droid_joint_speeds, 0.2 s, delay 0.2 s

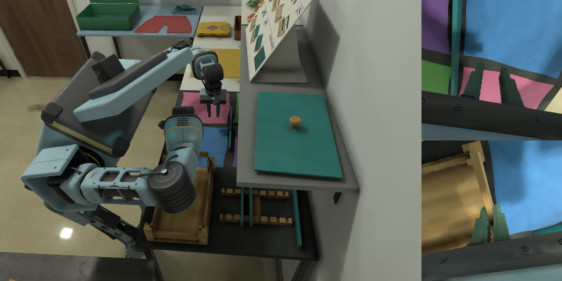R joints 139 13 -94 118 106 -72 100, 345 38 111, -7 16 -98, -4 99 17, 7. L joints 123 66 -80 127 -85 98 -26, 416 294 99, 0 1 -100, -100 -5 0, 26. Torso joints 307. Base. Camera 563 -700 910, -12 71 -70, 99 14 -3

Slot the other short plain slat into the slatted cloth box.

[-0.02, 0.01, -0.02, 0.00, -0.03, 0.01, 0.00, 1.00, 0.00, 0.00, 0.00, 0.00, 0.00, 0.00, 0.00, 0.77, 0.000, 0.000, 0.000, 0.00]
